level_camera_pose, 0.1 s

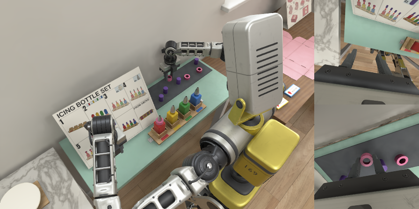R 72 902 900, 0 100 0, 80 0 60, 34. L -161 754 344, -1 100 0, 74 0 67, 57. Base. Camera 947, 0 79 61, 100 0 0
R518725475500600500580500560034 L460689336499600500574500567057 B500500500

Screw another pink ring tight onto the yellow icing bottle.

R518718464500600500566500575000
